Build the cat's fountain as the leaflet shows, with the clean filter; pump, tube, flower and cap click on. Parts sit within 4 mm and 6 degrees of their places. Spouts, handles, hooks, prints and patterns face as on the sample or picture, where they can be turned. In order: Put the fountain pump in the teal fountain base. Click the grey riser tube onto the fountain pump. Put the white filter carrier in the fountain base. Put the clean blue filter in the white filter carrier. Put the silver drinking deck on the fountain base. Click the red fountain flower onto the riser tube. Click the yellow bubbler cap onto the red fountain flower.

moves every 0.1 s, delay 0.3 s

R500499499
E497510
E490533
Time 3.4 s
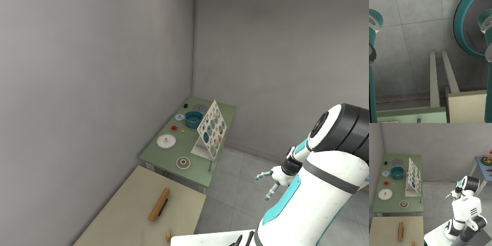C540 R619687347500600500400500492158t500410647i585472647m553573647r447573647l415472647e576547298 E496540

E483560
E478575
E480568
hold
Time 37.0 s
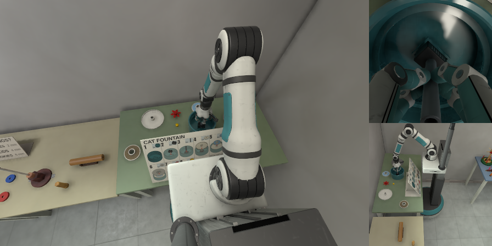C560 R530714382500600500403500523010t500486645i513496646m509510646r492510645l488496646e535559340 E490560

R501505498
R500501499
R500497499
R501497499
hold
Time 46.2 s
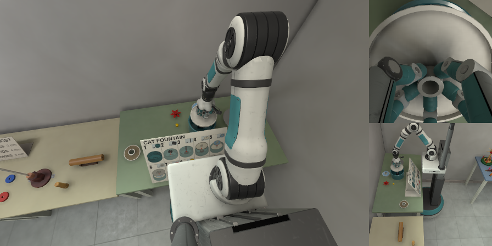C560 R531694381500600500403500523024t500479647i520493647m512516647r489515646l481494647e536546326 E490560

R501534499
R501532499
R501527499
R501518499
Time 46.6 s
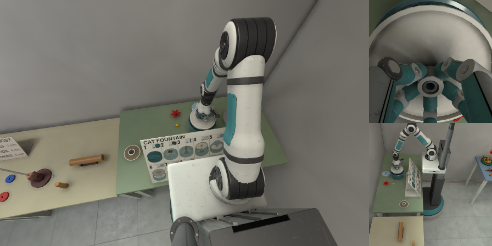C560 R530705381500600500403500523024t500479647i520493647m512516647r488515646l481494647e536552333 E490560

R501511499
hold
hold
hold
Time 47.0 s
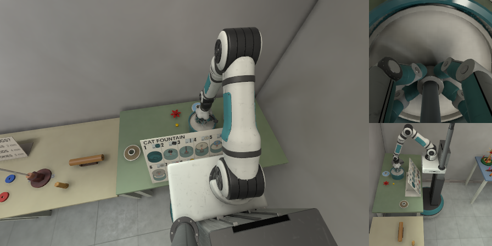C560 R530717381500600500403500523024t500479647i520493647m512516647r489515646l481494647e535561340 E490560

hold
Rm491483490r509486491l520502490
R500500499
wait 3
Rt500507497i490504495m496491495r505493496l511501495
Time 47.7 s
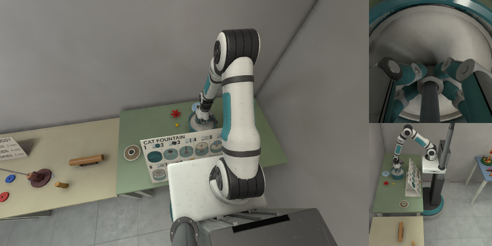C560 R530718381500600500403500523024t500479647i519493647m512516647r488515646l481494647e535561341 E490560

R501499500t500499500i499500500m500499500r501500500l501500500
Ri501500500m500501500r500501500l499500500
Rr499500500
Rt500500499i500500499m500500499r499500499l500500499
R501499499t500499499i501500499m501501499r499501499l499499499
R501492499t500495499i505499499m503504499r497504499l495498499
R501482499t500491500i509497499m506508499r495507500l490496499
R500469499500502500500t500490501i510497500m507509501r494509501l489496500
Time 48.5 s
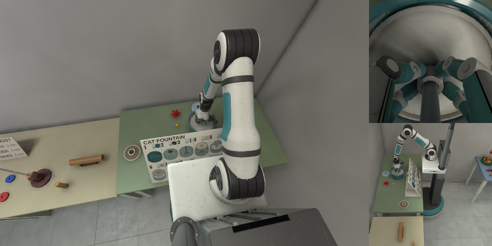C560 R530718381500600500403500523028t500477647i522492647m513518647r487517647l479493647e535561341 E490560

R500457499500505500500t500490500i510497500m507509500r494510500l490497500
R500451501500508500500t500494500m504506500r496507500
R501455507500509500500
R499474525500510500500
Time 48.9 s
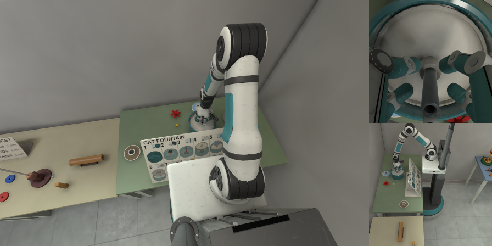C560 R530708381500600501403500525047t500467647i530490646m518526646r482524646l469490646e535556337 E490560

R498494542500511501500
R497507549499511501500
R497513549500511500500
R498518546501511500500
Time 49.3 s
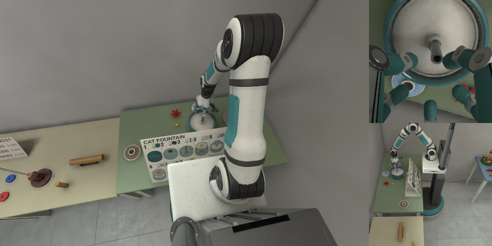C560 R529693389500600501408499539057t500463646i535488646m521530646r479529646l465489646e536547328 E490560

R498522543501511500500
R498530537500511500500
R498538530501510500500
R499542520501510500500
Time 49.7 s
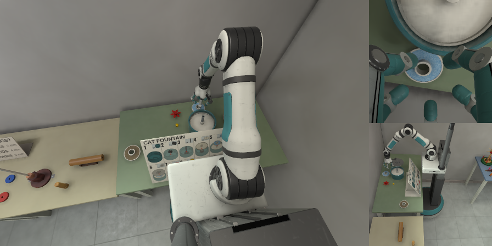C560 R528700410500600500416500554058t500463646i535488646m521530646r479530646l465489646e535559340 E490560

R500542510501510500500
R500533503501508500500
R501521500501506500500
R501509499
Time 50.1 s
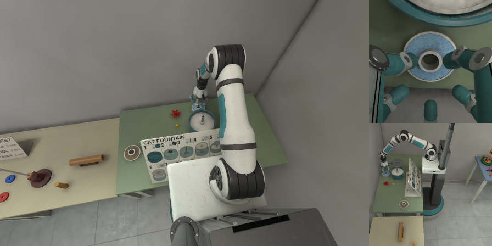C560 R527717422500600500426500567058t500463646i535488646m521530646r479530646l465489646e534578351 E490560

hold
hold
hold
R500506500t500501500i499500500m500499500r501499500l501500500
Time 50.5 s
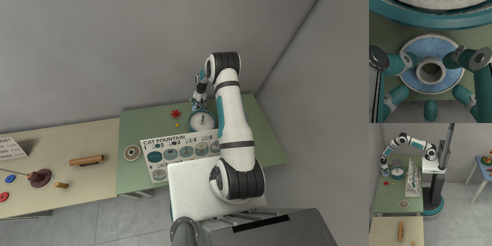C560 R527725422500600500431500572058t500463646i535488646m521530646r479530646l465489646e534586354 E490560

R500513500t500505500i496501500m498497500r502497500l504501500
R500515499
R500513500t500505500i496502500m498497500r502496500l504501500
R500508500t500505500i496502500m498497500r502496500l504501500
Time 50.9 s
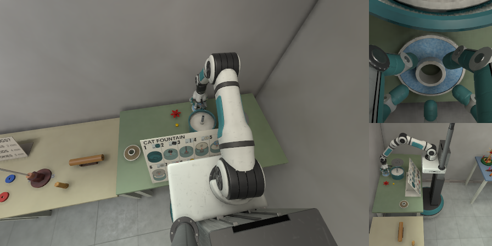C560 R527728422500600500431500572057t500463646i535489646m521530646r479529646l465489646e534587355 E490560

Rt500505500i496502500m498497500r503497500l504502500
Rt500505500i496501500m498497500r503497500l504502500
R501498499t500505500i496501500m498497500r503497500l505502500
Rt500505500i496501500m498497500r502496500l505501500
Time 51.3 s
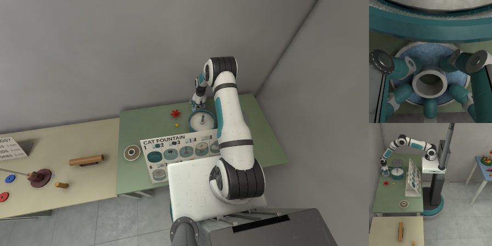C560 R527733422500600500431500572046t500470646i530491646m519526646r481525646l470490646e533592356 E490560

Rt500499500i496501500m498497500r499500500l505501500
R501498499i498501500m501500500l500499500
R501491499t500507497i494502497m496495497r505493496l507502496
R501482499t500512495i487504494m492489494r509487494l514504493
R501468498i487504494
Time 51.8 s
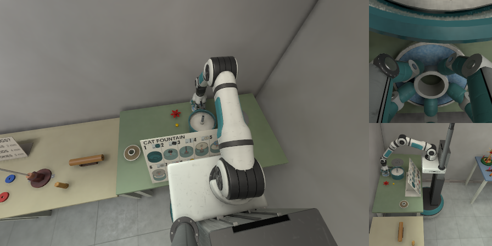C560 R527732422500600501431500572040t500474647i526492647m517523647r483523647l475492647e533592356 E490560

R501455497t500510496i486504494r509488494l513504494
R501448494t500512495i485504492m491488493r510487493l514505493
R501448489t500513494i483505491m490486492r511486492l516505492
R502450483t500513494i482505491m489486492r511485491l517505491
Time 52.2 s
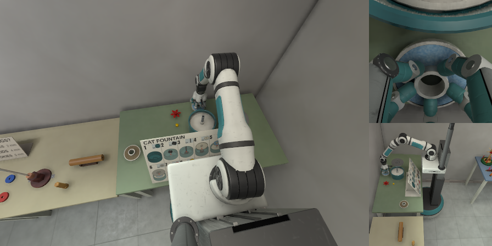C560 R527725422500600501431500572037t500475646i525492646m516522646r484522646l476492646e534585354 E490560

R503454475i483505491
R504464465
R505475456
R505486451
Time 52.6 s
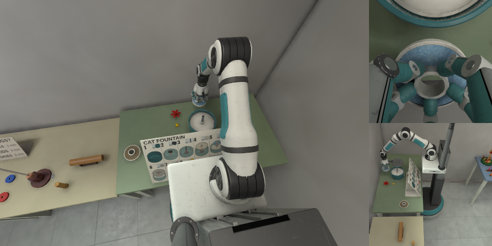C560 R527702418500600501431499572036t500475646i524493646m516522646r484522646l476492646e534567345 E490560

R505494449
R505499451
R505501457
R504505470t500511495i485503493m492488494r510488493l514505494
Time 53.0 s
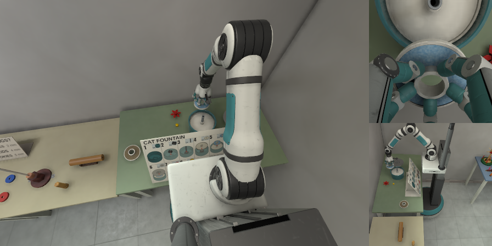C560 R529691400500600501431499572036t500475646i525493646m516522646r484522646l476492646e536551332 E490560

R503508483t500509496i488503494m493490495r509490494l511504495
R502506493
hold
hold
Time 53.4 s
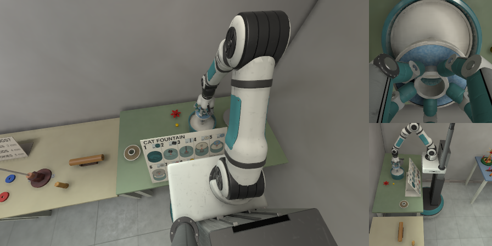C560 R531692382500600501431499572036t500475646i525493646m516522646r484522646l476492646e536545325 E490560

hold
R500507499
R500517499
R500529500
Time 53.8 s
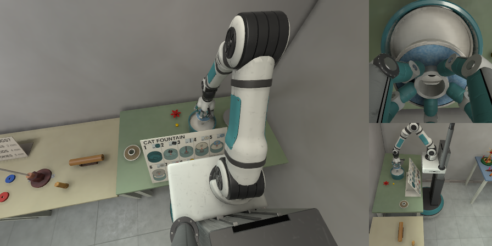C560 R531694380500600501431500572037t500475646i525492646m516522646r484522646l476492646e537545325 E490560

R501535500
R501530499t500510495i487503494m492490494r509489494l512504494
R501521499t500512495i485504493m491488494r510487493l514504494
R501517498t500513494i483505492m490487493r511486492l516505493
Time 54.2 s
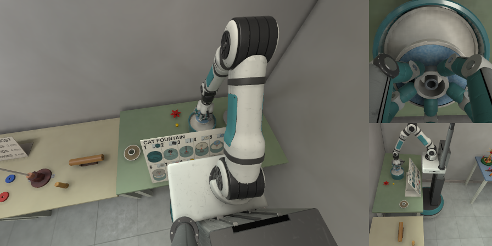C560 R531703381500600500431500572037t500475646i525492646m516522646r484522646l476492646e536550330 E490560

R501516498t500510496i488503495m492491495r509489494l511503495
R501513500
R501510500m492490495
R501505499
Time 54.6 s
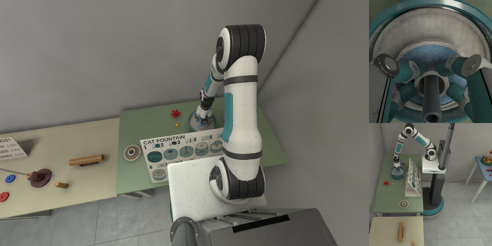C560 R531713380500600500431500572036t500475646i525492646m516522646r484522646l476492646e535557338 E490560

hold
Rt500511495i486504493m491489494r510488493l513504494
R500500499i487504494r509489494l512503495
Rt500508496i489503495m493491495r507491495l510503495
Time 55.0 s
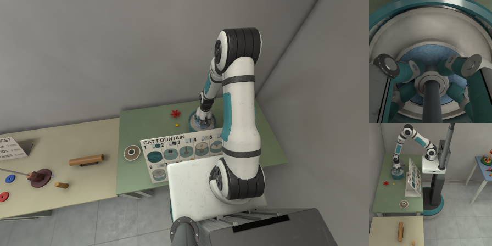C560 R531717380500600500431500572037t500475647i525492646m517522646r484522646l476492646e535560341 E490560

Rt500503499i496501499m498497499r503497499l503501499
R501499499t500499500i500499500m501500500r500501500l499500500
Ri501500500m500501500
R501499499t500499500i501500500m500501500r500500499
Rt500499500i501500500m500501500r499500500l499499500
R501498499t500497500i503499500m502502500r498502500l497499500
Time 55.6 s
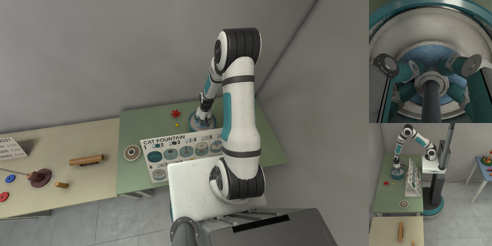C560 R531717380500600501431500572039t500474647i526492647m517523646r484523647l475492647e535560341 E490560

R501491499t500492500i506497500m504506500r496506500l493497500
R501481500
R501467500m502503500r498503500
R501456499r499500500
R506453500m499499500r500499500l499500500
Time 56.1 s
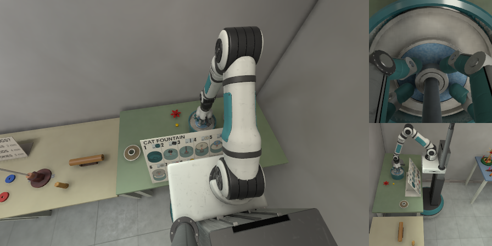C560 R531714380500600501431500572049t500468647i530490647m520527646r481527646l470490647e535559339 E490560

R514458503
R529481507
R543504512
R549517513
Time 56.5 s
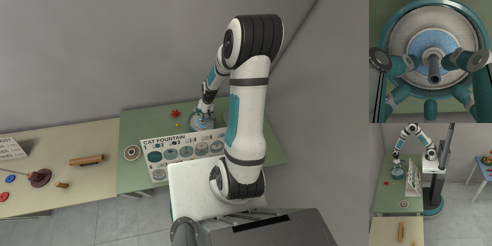C560 R533696381500600501431499572054t500465647i533489647m521529646r479528646l467489647e537548329 E490560

R549519513
R548520512500500500500
R547521511
R547522512
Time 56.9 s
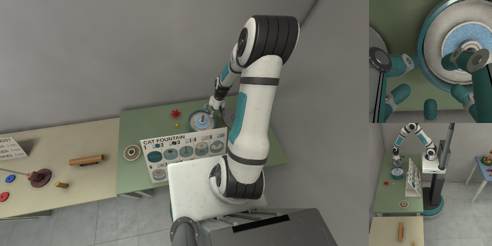C560 R551698386500600500431500572053t500465647i533489647m521528646r480528646l467489647e545549329 E490560

R547522512
R547522512
R546522512
R543523511
